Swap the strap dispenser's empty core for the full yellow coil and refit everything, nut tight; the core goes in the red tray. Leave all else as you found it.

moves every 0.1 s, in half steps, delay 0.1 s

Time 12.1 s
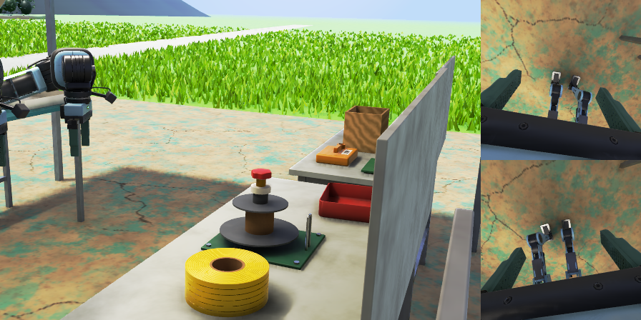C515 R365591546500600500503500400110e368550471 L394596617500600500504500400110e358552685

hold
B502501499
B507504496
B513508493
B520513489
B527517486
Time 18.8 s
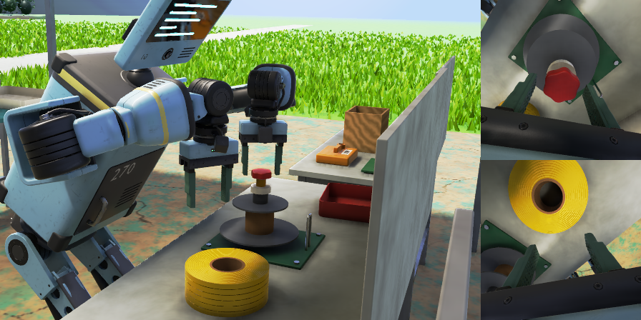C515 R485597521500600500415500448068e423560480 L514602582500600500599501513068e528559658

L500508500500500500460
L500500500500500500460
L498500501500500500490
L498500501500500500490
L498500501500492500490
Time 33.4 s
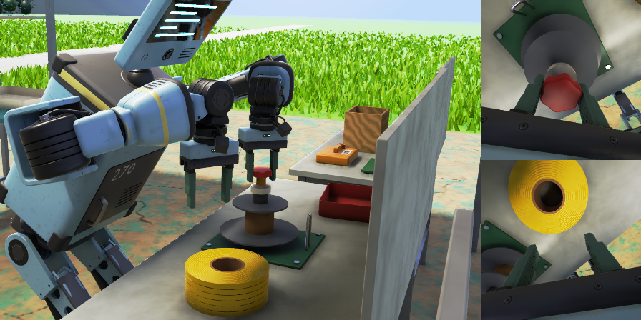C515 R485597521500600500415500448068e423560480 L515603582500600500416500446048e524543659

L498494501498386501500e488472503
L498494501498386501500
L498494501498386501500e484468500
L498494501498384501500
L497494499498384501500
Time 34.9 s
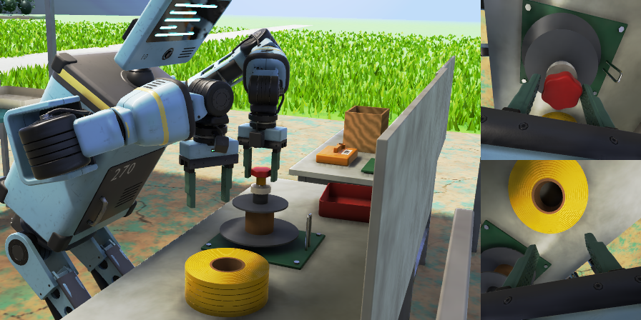C515 R485597521500600500415500448068e423559480 L514602582500600500591500459058e515528658

L503502501500578500500
L500502500500608500500e533550508
L500502500500614500500
L501502502500614500500
L500500500499616498500e514528501
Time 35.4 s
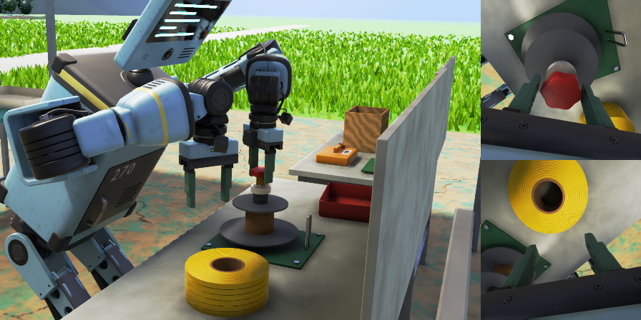C515 R485597521500600500415500448068e423560480 L514602582499600500541500409058e520536659

L500500500499616498500
L500500500502616499500
L500502500502616499500e510524497
L500502500500616500500
L500500500500616500500e507518500
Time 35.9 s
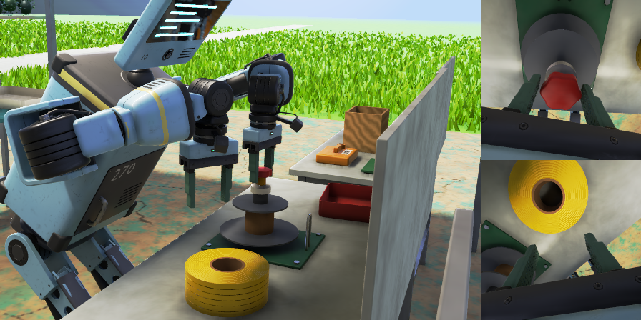C515 R485597521500600500415500448068e423560480 L514602582500600500437500422058e524544659

L500502500500616500500
L500500500500616500500
L500502500500616500500e507522500
L500500500499612498500e503512498
L500500500501608497500e501504497
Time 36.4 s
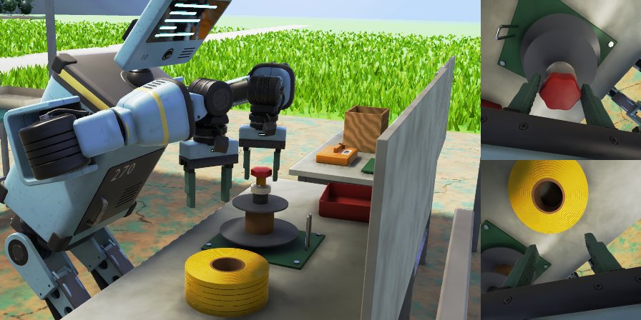C515 R485597521500600500415500448068e423560480 L514602582499600500405499531058e527551659

L500502500502608499500
L500500500500610500500e503512498
L500500500500614500500
L500500500500616500500
L500502500500616500500e504518500
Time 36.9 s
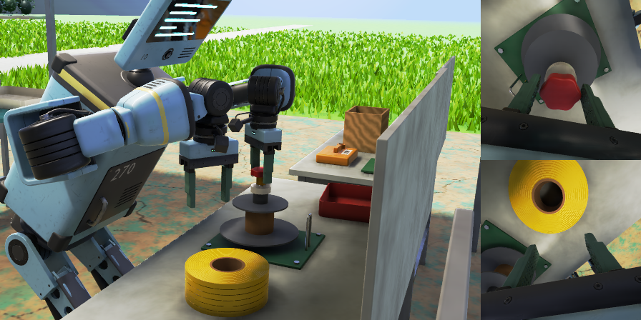C515 R485597521500600500415500448068e423559480 L514602582500600500469500595058e527553659

L500502500500616500500
L500500500500616500500e502514496
L500500500500616500500
L500500500499594498460
L499502498499548498460
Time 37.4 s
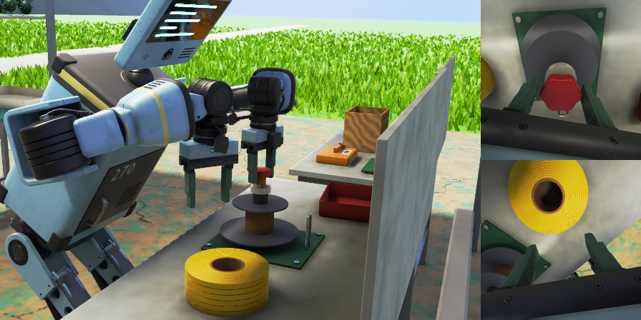C515 R485597521500600500415500448068e423560480 L514603582499600500577500564057e528559658

L500500500500512500460
L500500500500502500490
L500500500500478500490e498490501
L500500500500432500490
L500498500500396500500e497482502
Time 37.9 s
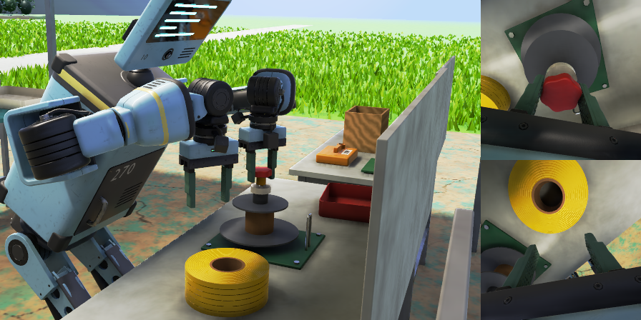C515 R485597521500600500415500448068e423559480 L514603582500600500576500565048e528558658

L500498500500384500500
L500496500500384500500e496480505
L500496500500384500500
L500496500498384501500e495478503
L500494500498386501500
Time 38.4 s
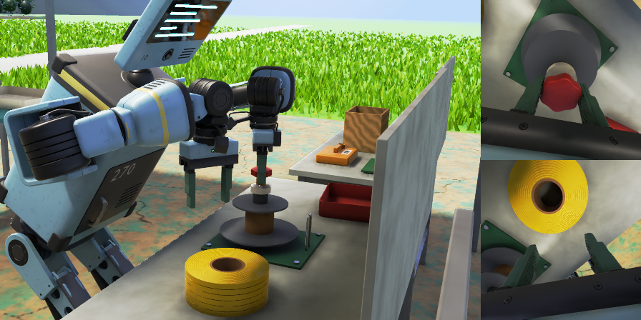C515 R485597521500600500415500448068e423560480 L514603582500600500478500598048e527553658

L500494500498384501500
L500494500498384501500e494478506
L500494500498384501500
L498494501498384501500e493476504
L498494501498384501500
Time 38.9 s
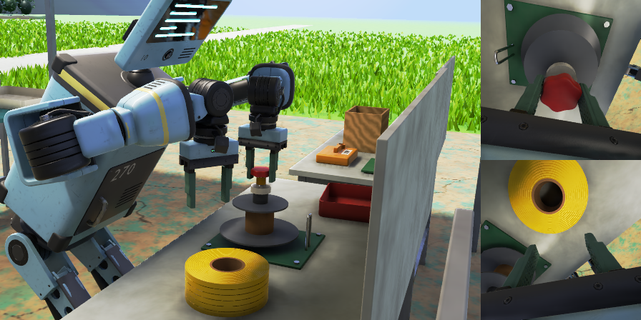C515 R485597521500600500415500448068e423559480 L514603582500600500403500525048e526548659

L498494501498384501500e491474505
L498494501500384500500
L498494501500384500500e488470503
L498494501498384501500
L498494501500384500500
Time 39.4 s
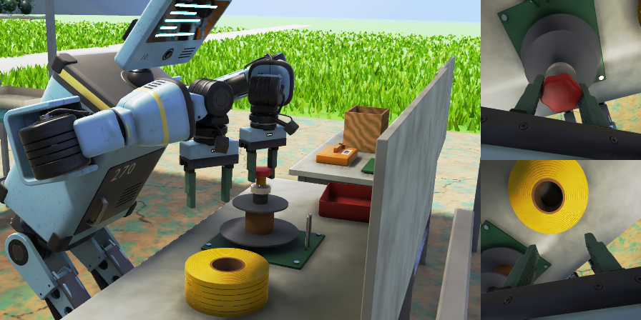C515 R485597521500600500415500448068e423560480 L515602582500600500426500433048e524542659

L498494501500384500500e485468502
L498494501498384501500
L498494501500384500500e483468498
L497494499500384500500
L497494499500384500500e480468498
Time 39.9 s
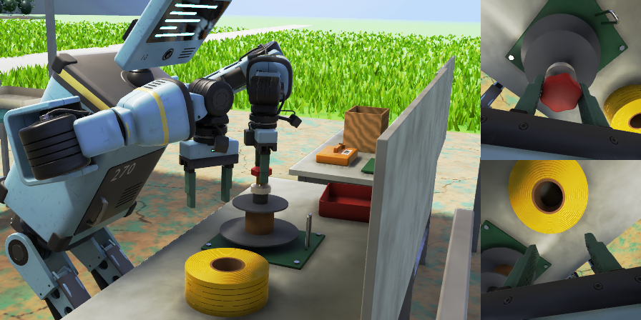C515 R485597521500600500415500448068e423560480 L515602582500600500526500403048e520535659

L497494499500384500500
L497494499500406500500e479470496
L497494499500450500500
hold
hold
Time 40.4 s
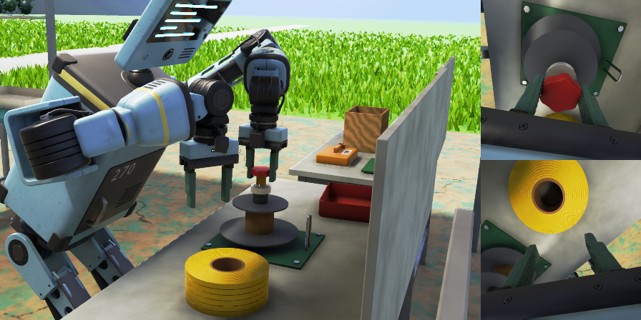C515 R485597521500600500415500448068e423560480 L515602582500600500591500459048e515528658

L497494499500502500510
hold
L500496500
hold
L501502502500506500500
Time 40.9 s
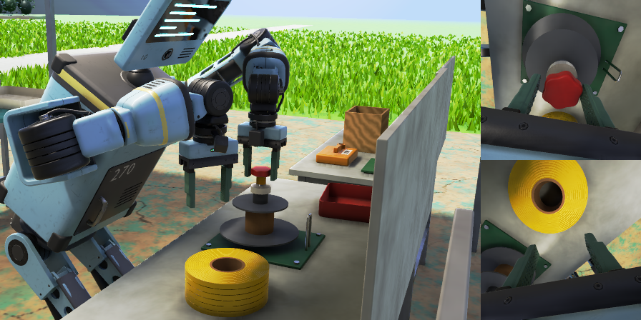C515 R485597521500600500415500448068e423560480 L514601582500600500591500458058e515528658

L500502500500544500500
L500502500500590500500e517524506
L503502501500610500500
L501500502500614500500
L500500500500616500500e516528504
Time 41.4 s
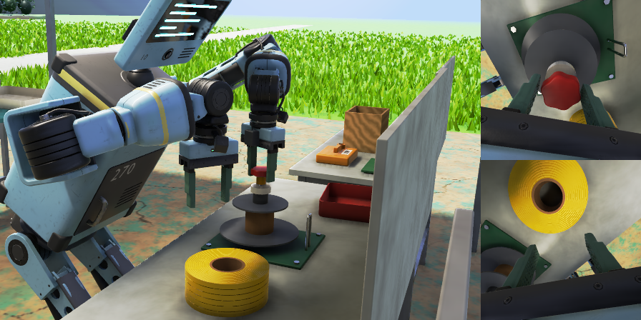C515 R485597521500600500415500448068e423560480 L514602582500600500555500416058e518533659

L500502500500616500500
L500502500499616498500
L500500500500616500500e513526502
L500500500502614499500
L499500498500616500500e510522501
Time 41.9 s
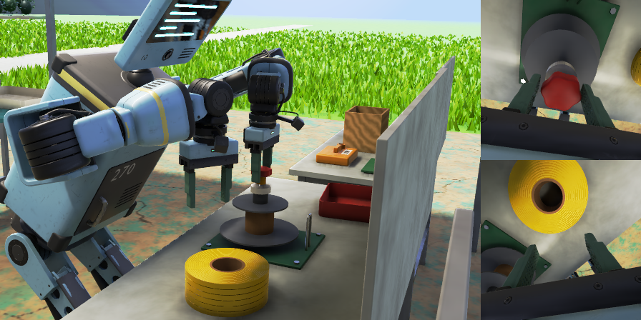C515 R485597521500600500415500448068e424560480 L515602582500600500441500419058e523542659

L500502500500616500500
L500502500499614498500
L500502500500616500500e508522498
L500500500502616499500
L500500500501616497500
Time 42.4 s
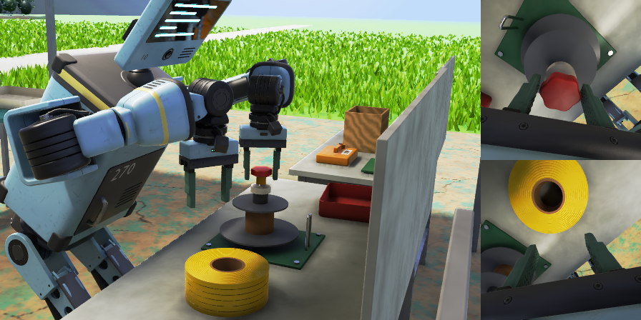C515 R485597521500600500415500448068e423559480 L515602582499600500401499516058e526549659

L498502501500616500500e505518497
L500500500500616500500
L500500500500616500500
L500502500500616500500e503514498
L500502500500614500500
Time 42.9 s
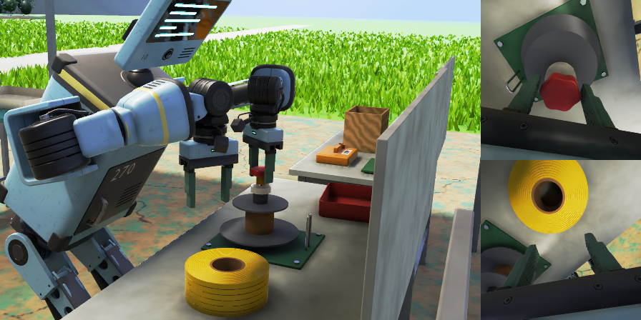C515 R485597521500600500415500448068e423560480 L514602582500600500459500591058e527554659

L500500500499616498500
L500500500499616498500e503516498
L500500500502616499500
L500500500502610499460
L500502500500570500460e502510499
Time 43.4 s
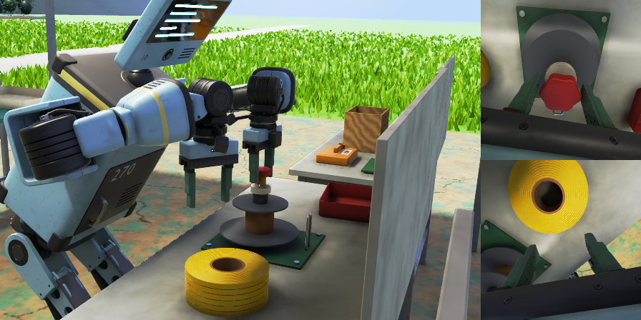C515 R485597521500600500415500448068e424560480 L514602582500600500563500578058e528558658

L500500500500528500460
L500500500500506500490
L500500500500494500490
L500498500500456500490
L500498500498414501500e498484504
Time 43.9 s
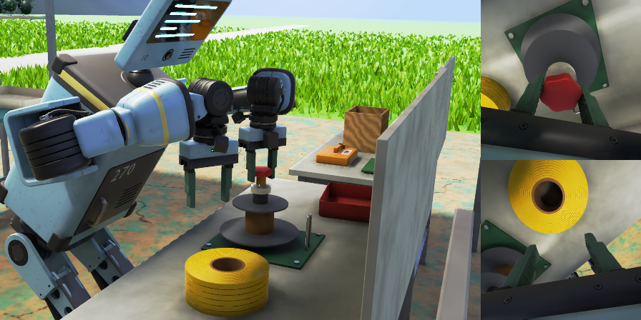C515 R485597521500600500415500448068e424560480 L514602582500600500581500559048e528559658

L500496500500392500500
L500496500498388501500
L500494500498388501500e497482506
L500494500498388501500
L500492500498388501500e495478503
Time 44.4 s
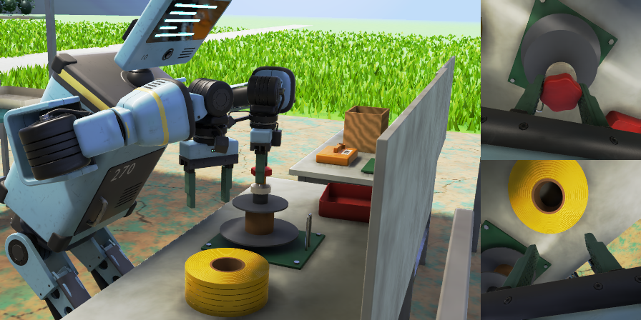C515 R485597521500600500415500448068e423559480 L514602582500600500493500600048e527554658

L500492500498388501500e494476506
L500492500499388498500e493474504
L500492500499388498500e494478506
L500492500498388501500e493476504
L500492500500388500500
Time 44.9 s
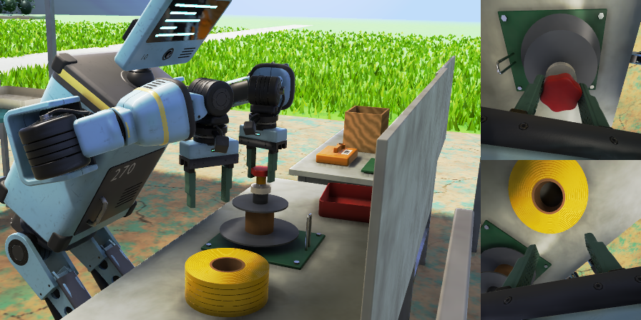C515 R485597521500600500415500448068e423559480 L514602582499600500410499543048e526549659

L500492500499388498500
L500492500499388498500e490474503
L498492501500388500500e488468503
L498492501500388500500e488472500
L498492501500388500500e489472504
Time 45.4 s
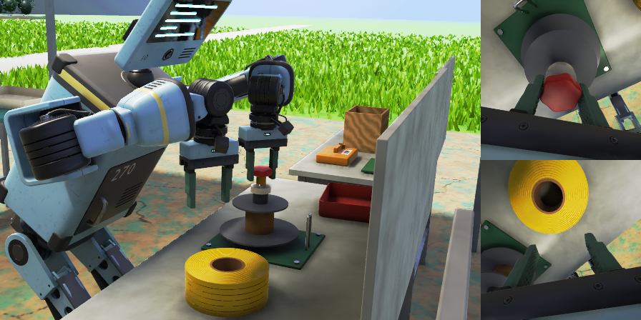C515 R485597521500600500415500448068e423560480 L514602582499600500419500442048e524543659

L498492501500388500500e488472503
L498492501500388500500e487472501
R498500501 L498492501500388500500e486472499
L500494500500388500500e484470500
L500500500500394500500
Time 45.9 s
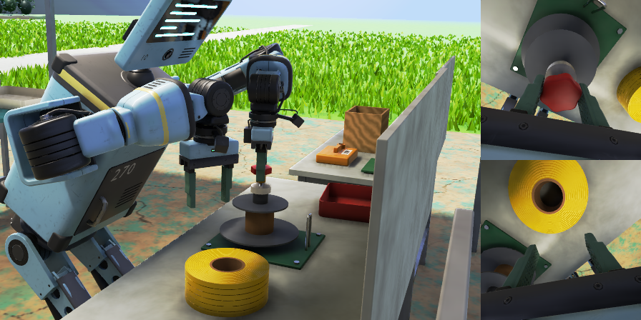C515 R485597521500600500415500448068e423560480 L514601582500600500511500401048e520535659

L500500500500430500500
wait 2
L500500500500500500500
hold
R501500502 L500498500
R510500522 L500482500
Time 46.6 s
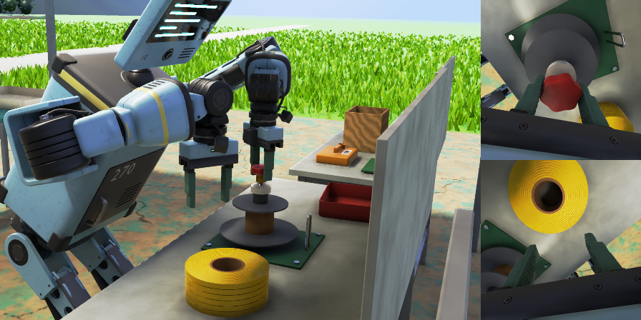C515 R485597521500600500415500448068e424560480 L514601582500600500551500414048e519533659

R523498547 L504462502500502500500e503502510
R535498575 L528464516500508500500e511512523
R545498596e580478546 L561482533500518500500e517518536
R553498610e590476558 L592512550500526500500e522530550
R554498612e590480566 L613538561500530500500e527546554
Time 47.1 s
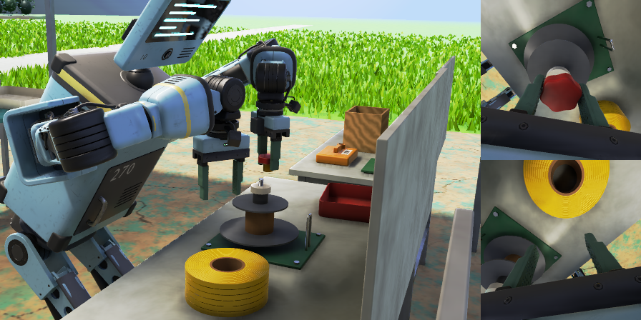C515 R494597539500600500415500448068e442555490 L523595587500600500542500409048e522537666

R553498613e586484575 L619556564500534500500e528554551
R552498608e580486581 L615562562500534500500e522550541
R551498607e573490585 L610570561502534499500
R550498605501500497500e566492589 L606580558501534497500
R541498590e550492577 L595594551499534498500
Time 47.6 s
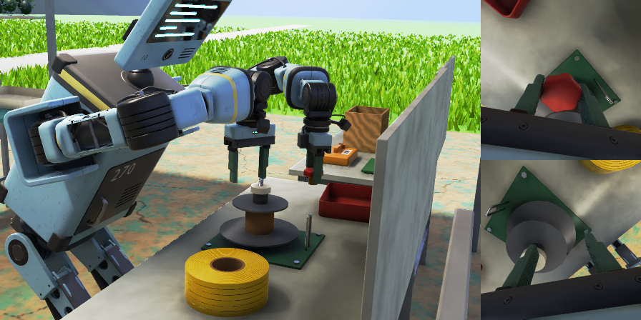C515 R508596566499600500415499448068e460552508 L552609602499600500515500401048e527549675

R530500566 L575602541500530500500
R517500532 L543594521502520499500
R505500509 L514580504
L500558496
L498544497
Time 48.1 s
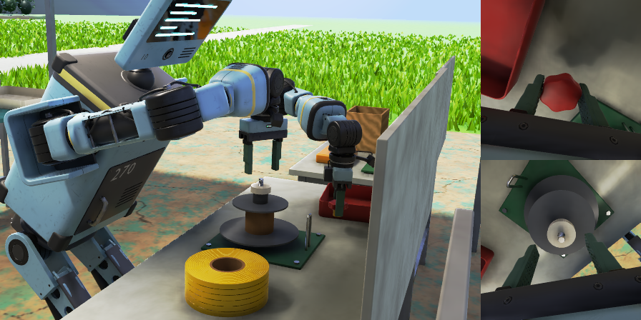C515 R515596581500600500415500448068e469551521 L569635611499600500493500400048e531564676

L499530498
L500520500499500498509
hold
L498504501500500500511
hold
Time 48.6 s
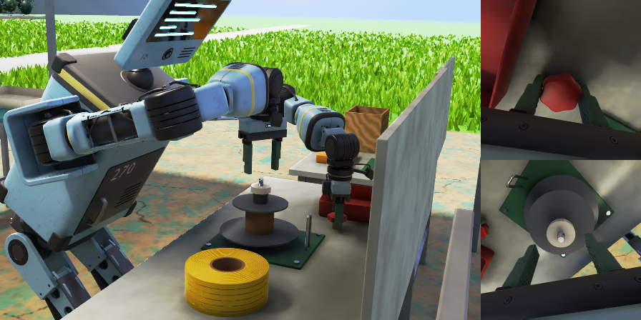C515 R515596581500600500415500448068e469551521 L568642610500600500494500400055e531568676

L500502500
hold
hold
R500526500 L499476498e499482498
R499552503 L499452498e497468502
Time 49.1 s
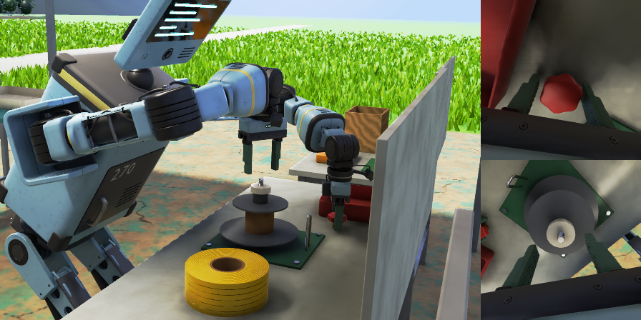C515 R515598581500600500415500448068e469552521 L568641610500600500494500400060e531567676

R498558501 L500436500
R500548500500500500460 L496428505
R500526500500500500460 L477416528
R498508501500500500460 L454410555e480448577
R498500501500500500460 L435414578e472450598
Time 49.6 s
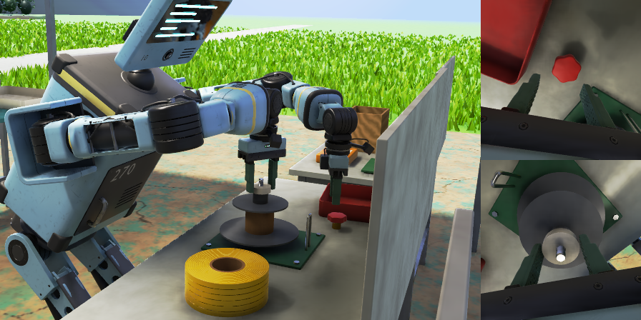C515 R515608581500600500415500448049e470557520 L565622614500600500493500400060e530559681

R500500500500500500490 L421426591499500503500e463462610
R500500500500500500490 L415434596
R500500500500500500490 L417440595
L431448580
L448458558e468510560
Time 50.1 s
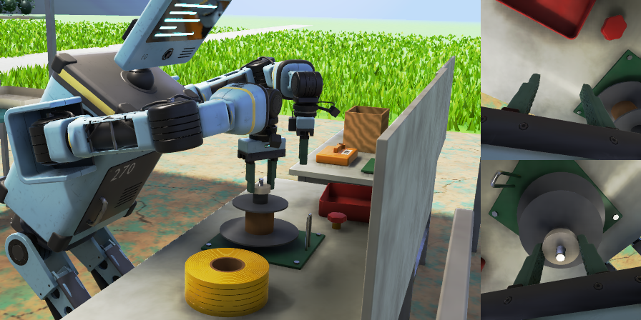C515 R515608581500600500415500448048e470557520 L543601641500600499493499400060e517550714

L472478531e485512530
Le496506509
L500500500
hold
R500496500
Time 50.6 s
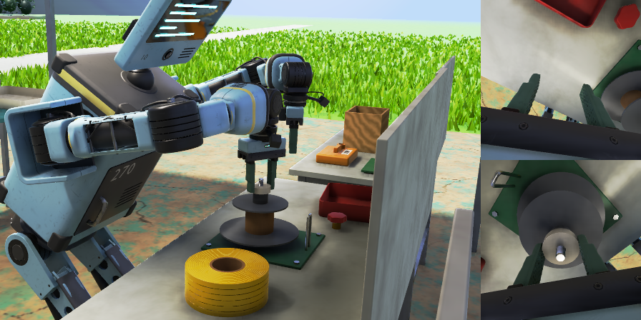C515 R515608581500600500415500448048e470557520 L539598645500600500493500400060e515552718

R500482500
R500464500
R500446500
R497440499 L498500497500500500496
R477454485 L486498469
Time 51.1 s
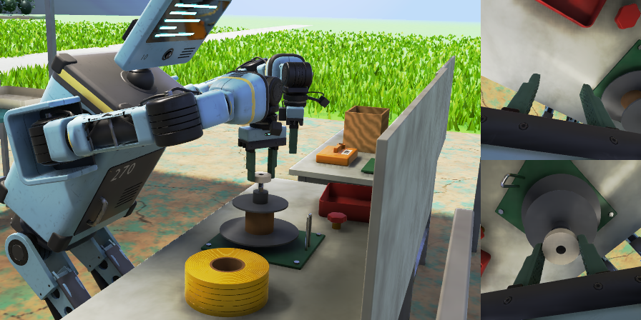C515 R515599581500600500415500448048e469554521 L539598645499600500494500400060e515552718

R456478468 L475496434
R434516446501502502500e458502432 L461492395
R416548433 L453486372
R411566432 L448484364e527458377
R412574433 L448484364e516458370
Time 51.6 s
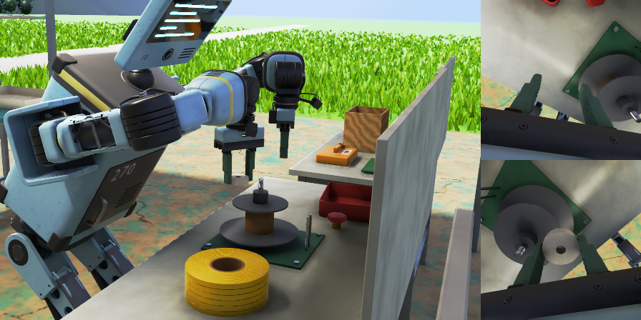C515 R496604567500600501414500449048e456555502 L528596616499600500493500400056e523543694

R414580437 L448488364e507468366
R414584437 L449496365e499480368
R420584438 L455514385
R424584442 L467536413
R436582454 L483568452
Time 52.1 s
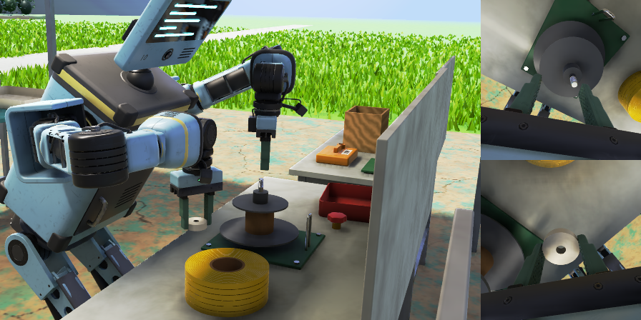C515 R473627551500600500414500449048e436568484 L515598584499600500494500400056e523540661

R451574464500498500500 L495592484500500500500
R474558480 L501584502e512532493
R492542495 L501560502499500498460
R500528500 L501530502499500498460
R500518500500500500516 L501510502500500500460
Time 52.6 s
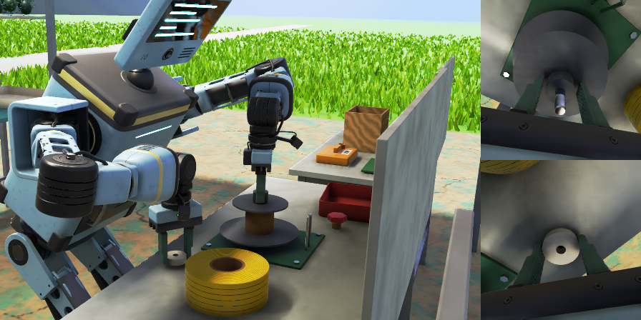C515 R466642546500600500415500448048e428577480 L514616582500600500494500400035e525547658

R500508500 L501500502500500500464
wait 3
L500500500
hold
hold
R500474500e500478500 L500478500
R502442496500500500514 L500454500
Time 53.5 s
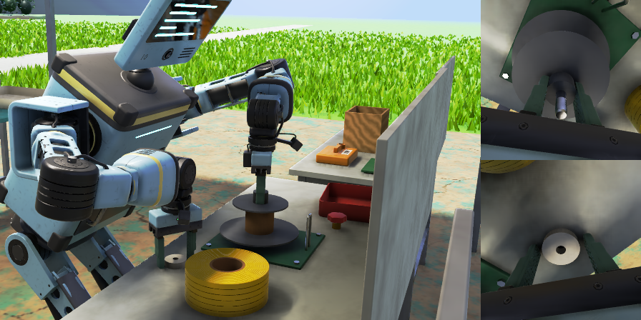C515 R466643546500600500415500448064e428578480 L514616582500600500494500400035e525548658

R510416478 L500434500
R520408451 L500426500
R535432414 L500422500
R550464384 L500426504e486466511
R556488370 L508442530e492472533
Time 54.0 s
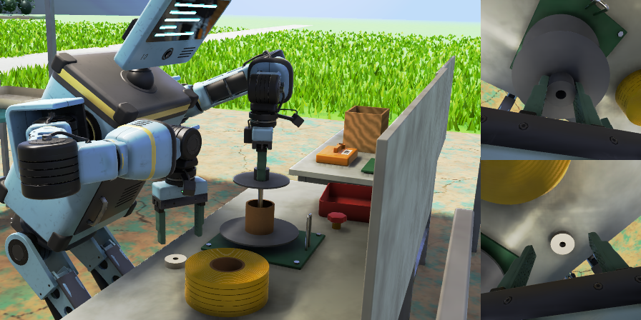C515 R472622532500600501415500448078e416568477 L514597582500600500494500400035e522539660

R554498371498500501500 L516466563e501486564
R545498392 L525502594e509506594
R534494420 L530534614e512526611
R519494457 L532556621e507536619
R506498487 L531568616e501546616
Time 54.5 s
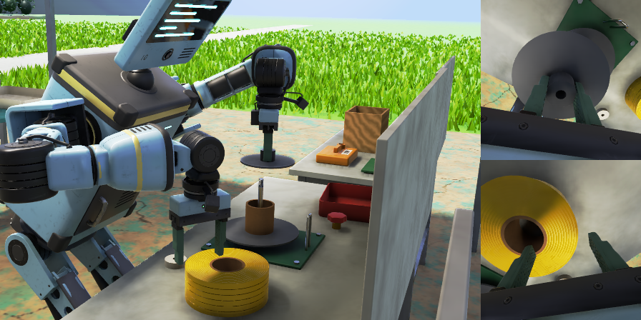C515 R483620505499600501415500448078e412569476 L520594601500600500494500400035e523540679

L528576611e494552608
L527584605e487556600
L526592596e482558592
R500502500 L522598585e480558577
L516598563e486550550
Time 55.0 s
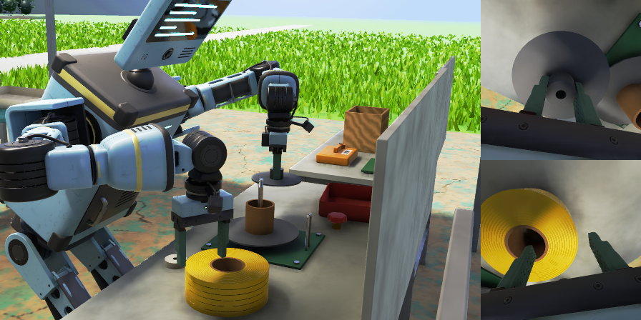C515 R483620503499600500415500448078e412569476 L529619633500600500494500400035e520557712

L511590538e493538527
Re500494500 L505568516
L500544504
L500526500
L500520500500500500517
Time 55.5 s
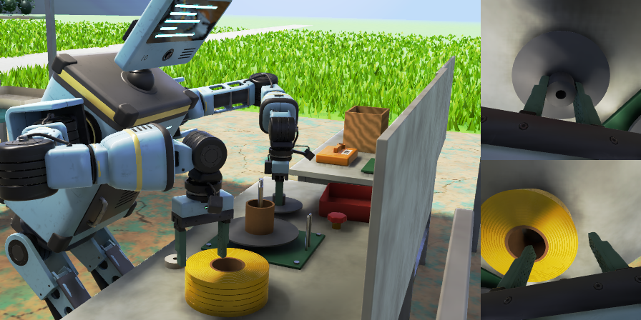C515 R484620503499600500415500448078e412568476 L530638641500600500493500400035e520564715

hold
hold
L500502500
hold
hold
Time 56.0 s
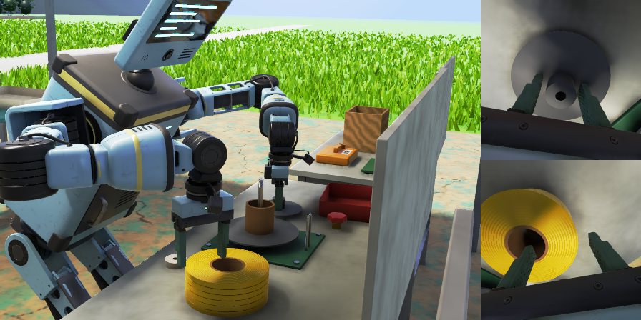C515 R483620503499600500415500448078e412568476 L531640641500600500493500400052e520565715

R501520502 L500460500
R503540501 L500420496500500500540
R500546500 L493404476
R500540500500500500460 L486406453
R500524500500500500460 L483412429e519446438
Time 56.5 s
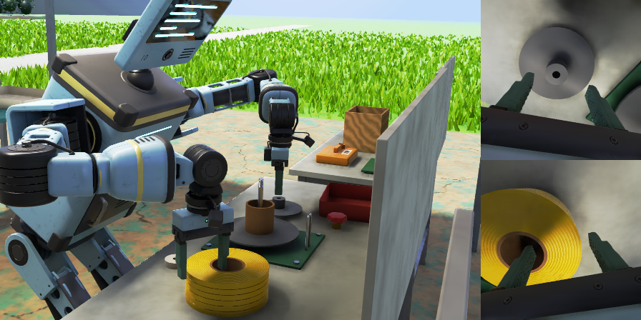C515 R484628503499600500415499448078e413571476 L530624637500600500493500400083e519560715

R499508498499500498460 L479420413e521444418
R499500498499500498460 L475428403e520448407
R500500500500500500490 L472436401e515456403
R500500500500500500490 L473440395498500501500e508458400
R500500500500500500490 L472448393e501462395
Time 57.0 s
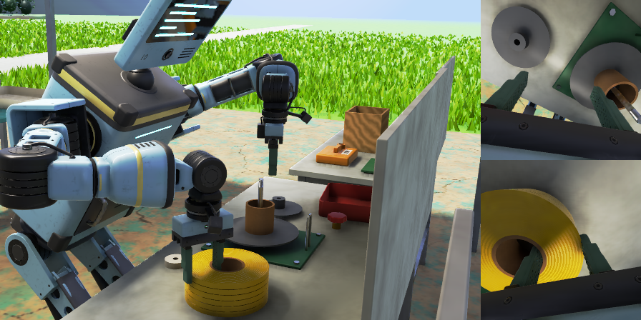C515 R484630503500600500415500448054e413572476 L522602609500600500494500400092e524544687

L472456389e495468389
L470468390e492480391
L477496409e492494412
L483528436e496508435
L494562466e506524466
